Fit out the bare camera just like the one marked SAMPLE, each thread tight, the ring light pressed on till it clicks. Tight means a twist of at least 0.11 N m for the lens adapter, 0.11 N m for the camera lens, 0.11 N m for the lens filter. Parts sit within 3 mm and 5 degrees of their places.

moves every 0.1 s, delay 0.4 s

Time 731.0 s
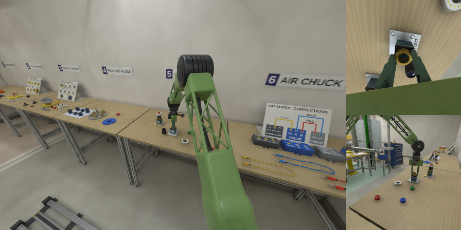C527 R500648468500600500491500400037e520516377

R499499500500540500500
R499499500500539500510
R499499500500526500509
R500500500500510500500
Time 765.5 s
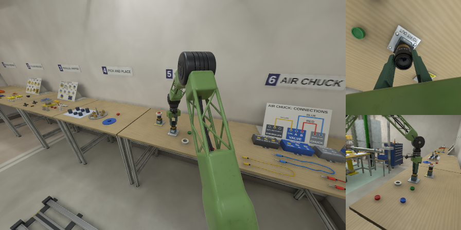C527 R500641468500600500409500458038e521513374

hold
R500499500
R500499500500491500500
R500500500500475500500
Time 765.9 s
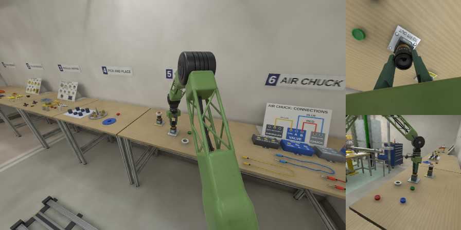C527 R500641468500600500409500459046e521514374

R500500500500464500500
R500500500500461500500
R500500500500460500500
R500500500500460500500
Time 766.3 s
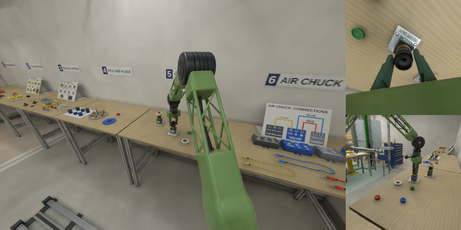C527 R500641468500600500413500450048e521513374

R500500500500460500500
R500500500500460500500
R500500500500460500500
R500500500500460500500
